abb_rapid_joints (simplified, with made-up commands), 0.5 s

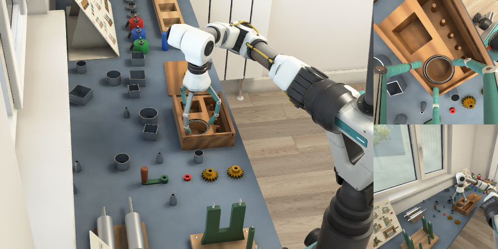R joints -41 76 78 123 -84 114 111, 327 -439 67, 0 0 -100, 0 100 0, 79, tips 0 -43 198, 43 25 200, -40 23 200. Torso joints 188. Base. Camera 1200 736 1287, -45 -62 -64, -83 56 3
MoveAbsJ [-41.2,75.7,78.4,123.3,-84.1,114.3,111.0], v10, fine, tool0;
g_MoveTo 79.4;
Set_thumb [0.0,-42.7,198.3];
Set_index [42.9,24.7,199.9];
Set_middle [-39.8,23.3,199.6];
Set_torso [188.5];
Set_base [0.0,0.0,0.0];

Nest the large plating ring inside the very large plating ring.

MoveAbsJ [-40.0,80.4,76.7,101.4,-91.5,114.4,91.9], v300, fine, tool0;
g_MoveTo 75.3;
Set_thumb [0.0,-43.7,199.3];
Set_index [39.2,22.6,199.9];
Set_middle [-37.9,22.4,199.4];
Set_base [0.1,-0.2,0.0];
